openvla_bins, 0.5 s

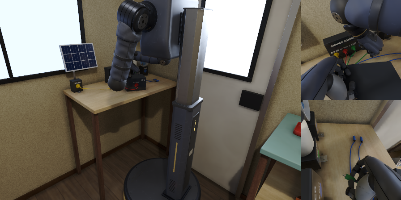R -147 -196 1611, -29 76 59, 96 21 20, 0, tips 17 37 105, 19 57 108, 7 45 62, -10 43 56, -22 42 51. L -164 -170 1427, 30 73 62, 62 34 -71, 8, tips 18 -31 106, 17 -65 108, 6 -43 74, -10 -40 66, -21 -39 60. Base. Camera 1319, 3 -92 -40

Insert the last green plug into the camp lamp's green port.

133 127 134 128 131 129 0 128 128 128 128 128 128 128 128 128 128 128 128 128 128 128 128 129 128 128 128 128 42 127 130 128 127 128 128 128 128 128 128 128 128 128 128 128 128 128 128
